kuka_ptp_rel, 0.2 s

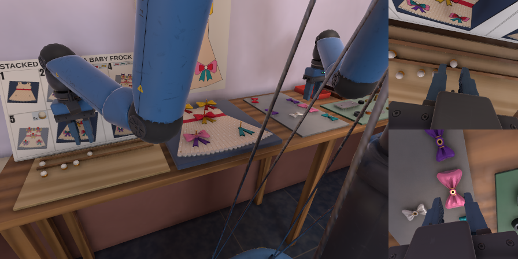R joints 37 9 99 0 -108 -32, 407 -461 59, 0 0 -100, -9 -100 0, 36. L joints 32 9 99 0 -108 -34, 423 431 61, 0 -1 -100, -4 -100 1, 24. Torso joints 747. Base. Camera -182 334 389, 80 -33 -50, -39 -92 -1

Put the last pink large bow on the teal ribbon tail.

R: PTP_REL {A1 -0.02, A2 -0.51, A3 -2.01, A4 0.00, A5 2.53, A6 0.02}
